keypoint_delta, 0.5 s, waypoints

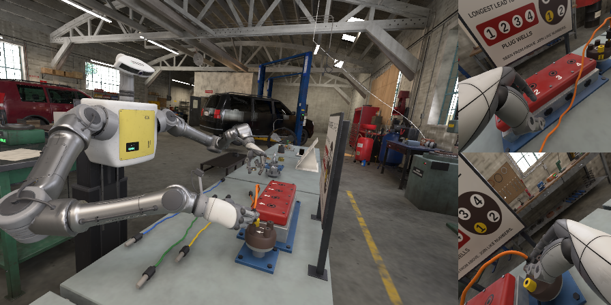R 93 298 638, 72 30 62, 65 3 -76, 7, tips 16 34 134, 17 66 135, 7 49 68, -11 47 60. L 148 284 1069, -7 96 -28, -83 10 55, 23, tips 14 -24 134, 16 -78 136, 7 -47 80, -11 -43 71. Base. Camera 461, 1 18 98, 100 -8 0

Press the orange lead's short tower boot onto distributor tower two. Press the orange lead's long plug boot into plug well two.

R500513500504500496495499506t501533486i506470486m500499500r500500500 L500500500504499497496500502t500500500i500500500m500500500r500500499 B500500500
